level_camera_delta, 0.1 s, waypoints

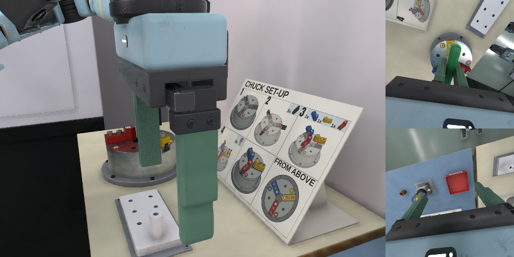R -22 113 217, 0 100 0, -36 0 93, 110. L -99 138 830, 1 100 0, -81 1 -59, 17. Base. Camera 413, -1 31 95, 100 2 0

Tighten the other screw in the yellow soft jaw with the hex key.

R500500500500500500500 L499500503499450500483 B500500500
